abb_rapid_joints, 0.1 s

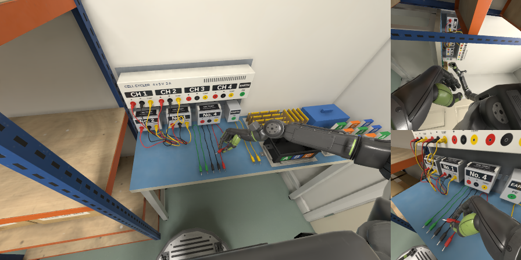R joints 60 65 -86 101 110 -30 8, 439 -183 75, -27 58 -77, 94 34 -8, 0, tips 15 37 124, 17 57 125, 6 45 63, -10 43 56, -22 42 51. L joints -45 13 12 76 145 -105 -17, 70 212 48, -6 -75 66, -96 22 15, 10, tips 15 -34 125, 21 -59 126, 4 -59 126, -13 -60 122, -28 -62 109. Torso joints 444. Base. Head -9 49. Camera 97 -13 611, 65 -10 -75, -15 -99 0
T_ROB_R: MoveAbsJ [60.1,65.0,-85.6,101.3,109.6,-29.5,8.3], vmax, fine, tool0;
T_ROB_R: g_MoveTo 0.0;
T_ROB_R: Set_thumb [14.8,36.6,123.7];
T_ROB_R: Set_index [17.3,57.0,125.2];
T_ROB_R: Set_middle [6.1,45.4,63.0];
T_ROB_R: Set_ring [-10.1,43.0,56.1];
T_ROB_R: Set_little [-22.2,42.1,51.0];
T_ROB_L: MoveAbsJ [-44.6,12.6,12.3,75.9,144.7,-104.5,-17.3], vmax, fine, tool0;
T_ROB_L: g_MoveTo 10.0;
T_ROB_L: Set_thumb [15.1,-34.1,124.6];
T_ROB_L: Set_index [21.0,-58.9,125.6];
T_ROB_L: Set_middle [4.1,-59.3,125.6];
T_ROB_L: Set_ring [-12.5,-60.3,121.8];
T_ROB_L: Set_little [-27.6,-61.8,109.4];
Set_torso [444.3];
Set_base [0.0,0.0,0.0];
Set_head [-8.6,48.6];

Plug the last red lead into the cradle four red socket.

T_ROB_R: MoveAbsJ [66.7,65.2,-93.6,106.1,89.0,-24.7,40.4], vmax, fine, tool0;
T_ROB_R: Set_thumb [16.8,43.1,121.7];
T_ROB_R: Set_index [17.2,49.0,122.2];
T_ROB_R: Set_middle [6.1,45.4,62.0];
T_ROB_R: Set_ring [-10.0,42.9,55.8];
T_ROB_R: Set_little [-21.9,42.2,51.0];
T_ROB_L: g_MoveTo 9.8;
T_ROB_L: Set_thumb [15.2,-34.2,124.6];
T_ROB_L: Set_middle [4.1,-59.3,125.7];
T_ROB_L: Set_ring [-12.5,-60.2,121.9];
T_ROB_L: Set_little [-27.5,-61.4,109.4];
Set_base [-0.1,0.0,0.0];
